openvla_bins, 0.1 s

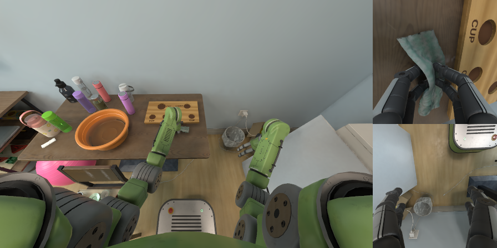R 391 172 744, 0 60 80, -100 0 1, 126, tips 18 -74 147, 18 74 147, -18 74 147, -18 -74 147. L -69 33 873, -1 32 95, -3 -95 32, 0, tips 19 2 146, 18 -12 146, -18 -8 147, -18 6 147. Base. Head 0 53. Camera 1486, 0 -60 -80

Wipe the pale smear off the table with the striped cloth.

128 128 128 128 128 128 255 128 128 128 128 128 128 128 128 128 128 128 128 128 127 129 128 128 128 0 128 128 128 128 128 128 128 128 128 128 128 128 128 128 128 128 128
